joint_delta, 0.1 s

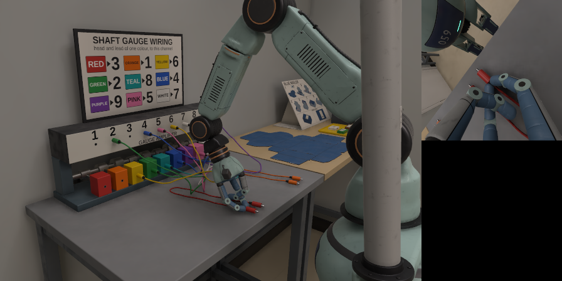R joints -7 31 117 -3 54 0, 287 32 864, -49 -9 -86, 85 15 -50, 14, tips 0 28 100, 9 0 143, -8 -1 143. Torso joints 272. Base. Camera -174 737 1295, 62 -74 -27, -77 -64 1

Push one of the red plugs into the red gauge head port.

R500494500500506500486t500500500i487500493m513499493
